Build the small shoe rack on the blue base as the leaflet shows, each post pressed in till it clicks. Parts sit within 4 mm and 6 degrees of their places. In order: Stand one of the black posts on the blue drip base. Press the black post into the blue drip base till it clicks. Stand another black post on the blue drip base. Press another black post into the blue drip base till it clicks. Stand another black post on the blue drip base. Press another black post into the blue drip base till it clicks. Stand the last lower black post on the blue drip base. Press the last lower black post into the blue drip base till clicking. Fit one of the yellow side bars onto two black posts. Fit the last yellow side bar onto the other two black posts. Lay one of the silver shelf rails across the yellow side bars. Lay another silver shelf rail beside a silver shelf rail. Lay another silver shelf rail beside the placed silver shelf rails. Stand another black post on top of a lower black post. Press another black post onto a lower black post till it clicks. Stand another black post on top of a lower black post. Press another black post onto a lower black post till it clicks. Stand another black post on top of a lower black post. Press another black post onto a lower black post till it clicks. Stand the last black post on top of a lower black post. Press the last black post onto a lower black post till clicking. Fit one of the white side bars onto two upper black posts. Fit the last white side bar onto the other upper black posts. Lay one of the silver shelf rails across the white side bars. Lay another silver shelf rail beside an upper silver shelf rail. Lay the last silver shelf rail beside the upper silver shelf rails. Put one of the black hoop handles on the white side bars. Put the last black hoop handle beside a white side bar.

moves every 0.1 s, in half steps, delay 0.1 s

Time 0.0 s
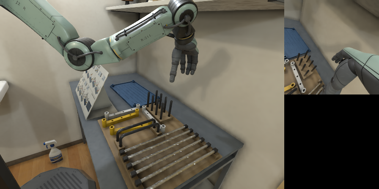C527 R541551396500600500560500580115t519487648i527625649m505626650r484626645e449529375

hold
E510500
E535499
E568497
E599496
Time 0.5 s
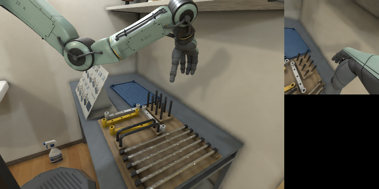C527 R541551396500600500560500580115t519487648i527625649m505626650r484626645e449529375

E617495
E617495
E599496
E567497
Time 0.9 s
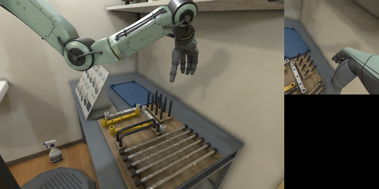C527 R541551396500600500560500580115t519487648i527625649m505626650r484626645e449529375

hold
hold
hold
hold
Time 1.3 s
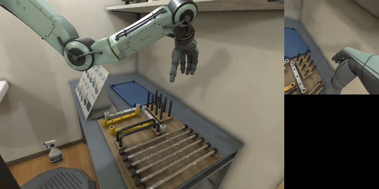C527 R541551396500600500560500580115t519487648i527625649m505626650r484626645e449529375

hold
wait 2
B501500497
B502500491
B504500483
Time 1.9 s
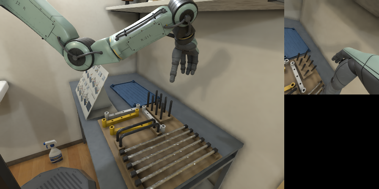C527 R542551394500600500560500580115t519487648i527625649m505626650r484626645e449529375

B507500475
R501500497 B509500467
B510500460
B512499454
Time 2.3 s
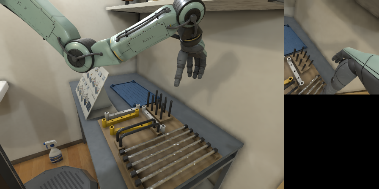C527 R546551380500600500568500574115t519487648i527625649m505626650r484626645e452529369

R499500498 B513499448
B514499444
B516499441
B517499437
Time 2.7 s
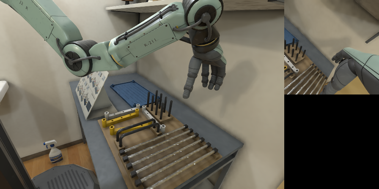C527 R549551357500600500578500563115t519487648i527625649m505626650r484626645e455529362

R500500500 B517499435
B517499434
B517499434
B517499435
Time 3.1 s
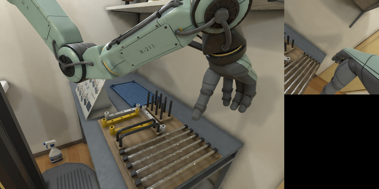C527 R549551326500600500589500546115t519487648i527625649m505626650r484626645e457529350

B516499437
B515499440
B515499444
B514499449
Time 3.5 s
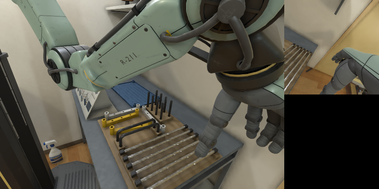C527 R542551297500600500596500528115t519487648i527625649m505626650r484626645e457529337

B512499455
B510499461
B508499468
R501498503 B506499476
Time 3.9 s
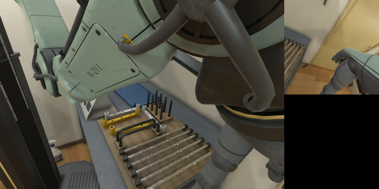C527 R535551277500600500599500515115t519487648i527625649m505626650r484626645e456529329

B504500483
R501500503 B502500491
R501500503
hold
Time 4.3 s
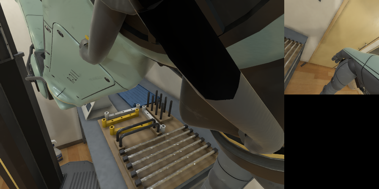C527 R532551272500600500599500511115t519487648i527625649m505626650r484626645e455529325

hold
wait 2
Ri499500500m500492500r500498500
Ri496500500m500469494r500477500
Ri494500499m501440472r501439484
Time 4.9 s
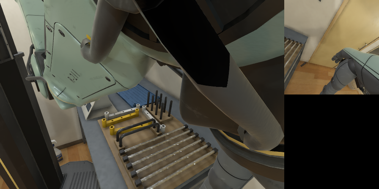C527 R532551272500600500599500511115t519487648i527625649m505624650r484626645e455529325

Ri494500499m502438447r502427449
Rm502461452r502450438
Rr502483452
Rm501497492r501498484
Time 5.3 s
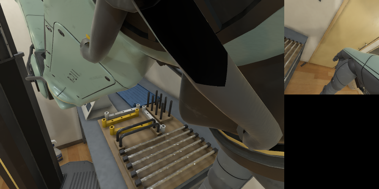C527 R532551272500600500599500511084t519487647i520625648m507555602r486549600e455529325

Rm501499494r501500494
hold
hold
hold
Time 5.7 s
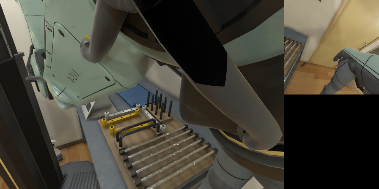C527 R532551272500600500599500511083t519487647i520625648m508552590r487548580e455529325

hold
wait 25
R499494517501498498500
R497492538501496498500
R493496560501494498500
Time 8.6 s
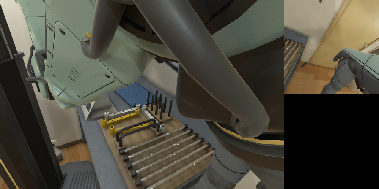C527 R532550274501600500599499512083t519487647i520625648m508552590r487548580e454530326

R492500579502492496500
R492506594502490496500
R490510603502490496500
R490514607502490496500
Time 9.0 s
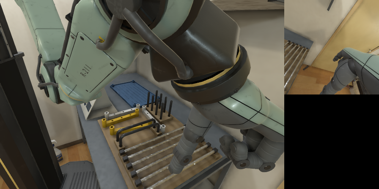C527 R530551295504600501598496519083t519487647i520625648m508552590r487548580e450540339

R490516607503492497500
R489516606503490499500
R489516606503490499500t500502501i499492502
R489518604503490499500t500505501i499488502
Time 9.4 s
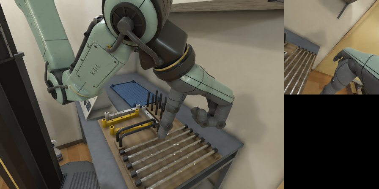C527 R528554316506600501597494525082t519487647i520625648m508552590r487548580e446547349

R489518604503490497500t500508501i500486501
R488518604502490496500t500510501i500488500
R488518604501490498500t500510501i500490500
R487520605503488499500t500507500i500490500
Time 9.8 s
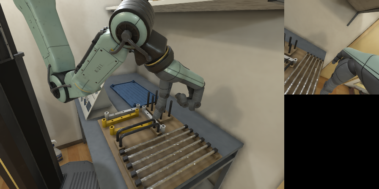C527 R525558339508600502595492532065t520495649i520608650m508552590r487548580e439553362

R486520603503488499500t500505499i500489500
R484520602503488499500t500503498i500489500
R484522602503488499500t500506499i500489500
R482524601501486498500t500508500i500489500
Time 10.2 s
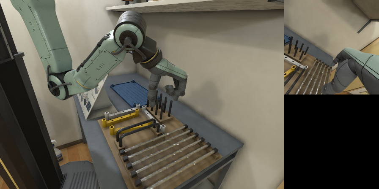C527 R522563365508600504591491541049t520505649i519593650m508552590r487548580e428558375

R478524600501484498500t500510500i501489500
R478528601503482499500t500511500i501489500
R480532600503480499500t499512500i500495500
R485532600501480498500t500512500i500496500
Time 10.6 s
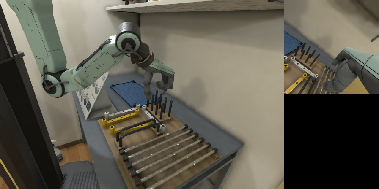C527 R517569387508600504585491553030t520517649i520581650m508552590r487548580e418559381

R489532600500482500500t500511500
R493532602502484501500t500511500
R495530601502484501500t500504499i500495499m500500499
R495530601502484501500t501519495i503479494m500500497r500500497
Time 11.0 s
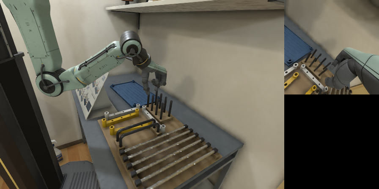C527 R515575407507600505578491562018t519529649i520579650m508552590r487548580e414560383

R497532601500484500500t500501500i500501500m500501500r499500500
R499534602500486500500t500501501i499506501m500500501r500500501
R499534598501486503500i498512503
R499532587501486503500
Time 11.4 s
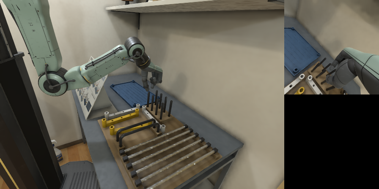C527 R514582429506600504571493570012t519534648i521577649m508552590r487548580e415560384

R501530572500488500500
R500528550500490500500
R501522529502492501500
R503512512
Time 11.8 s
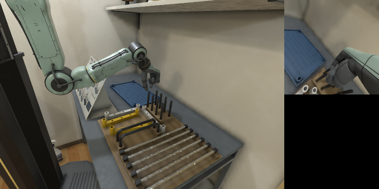C527 R514589444504600504564494577013t519533649i520578650m508552590r487548580e419559386

hold
hold
hold
R502510496
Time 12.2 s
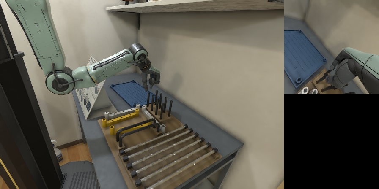C527 R514590444504600505563494577013t519533649i520578650m508552590r487548580e419559386

R504520495
R504524495
R503524497
R501524498
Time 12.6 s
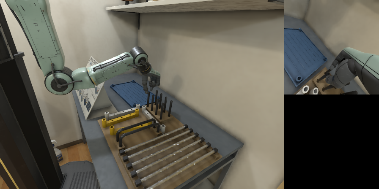C527 R515594443504600505563494577013t519533649i520578650m508552590r487548580e419559386

R500524500
R500522500
R500520500
R500514500
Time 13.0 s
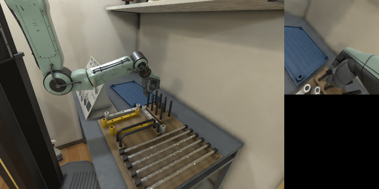C527 R515599443504600505563494577013t519533649i520578650m508552590r487548580e418560386

hold
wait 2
Rt500504500i500497500
Rt500506500i501495500
hold
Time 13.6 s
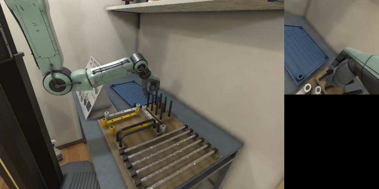C527 R515600443504600505563494577012t520534649i520578650m508552590r487548580e417560386

Rt500505500i501495500
Rt500504500i500496500
Rt500504500i500496500
Rt500504500i500495500
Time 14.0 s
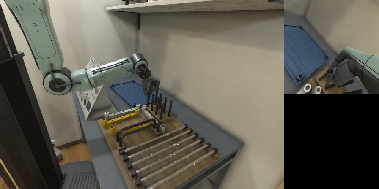C527 R515600443504600505563494577002t520541649i521572650m508552590r487548580e417560386

Rt500502499i500498499
Rt500507498i501493498m500500498r500500498
Rt501512496i502488496m500499496r500500496
R500494500t501513496i502487496
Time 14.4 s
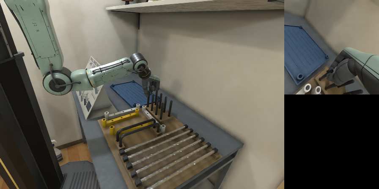C527 R515600443504600505563494577000t519542649i521570650m508552589r487548580e417560386

R500482500t502514496i502487496m500500496r500500496
R500474500m500500496r500500497
R500470500m500500496r500500497
R498470504498498499500i502487495m500500496r500500497
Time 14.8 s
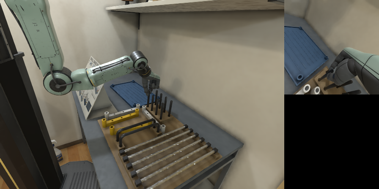C527 R515597443504600505564494577000t519543648i522569650m508552584r487548575e418560386

R498468514496496498500
R492464534496494498500m500500496r500501497
R485462555496492498500
R480462572494492499500t503514496m500501497r500501497
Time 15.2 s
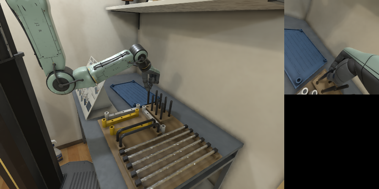C527 R513589448505600503561495579000t519543648i522569650m508552579r487549571e421559388

R476460585494490499500
R473464593494490498500m500501498r499501498
R472468595496492498500
R472470595498492499500
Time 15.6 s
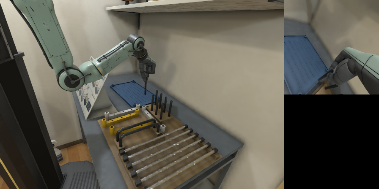C527 R509582464506600498556498583000t519543649i522569650m508553577r487550569e426558394

R472470595498492499500m500501499r500501499
R471474596498492499500
R471478596498492499500
R471484596500492500500
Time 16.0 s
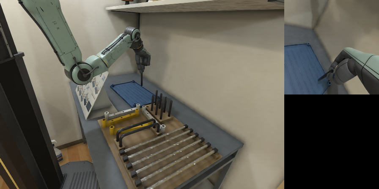C527 R502575486507600496551499586000t519543649i522569650m508554576r486551567e432555405

R473488597500492500500
R475494598502494501500
R474502600502494501500
R475510598504494502500
